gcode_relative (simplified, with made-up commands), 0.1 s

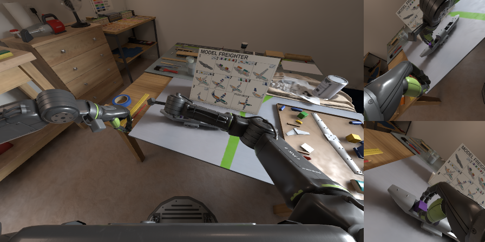R 557 15 72, 18 -1 -98, 96 -22 17, 25, tips 15 26 124, 23 66 126, 6 66 125, -10 43 56, -22 42 51. L 395 223 142, 0 -1 -100, -84 54 -1, 0, tips 15 -41 124, 24 -49 125, 6 -50 125, -10 -41 61, -21 -40 55. Base. Head 0 49. Camera 99 2 534, 65 0 -76, 0 -100 0

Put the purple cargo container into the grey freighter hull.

T1 G91 G1 X-0.4 Y0.4 Z-0.5 A-0.1 B-0.7 C0.0 S10.0
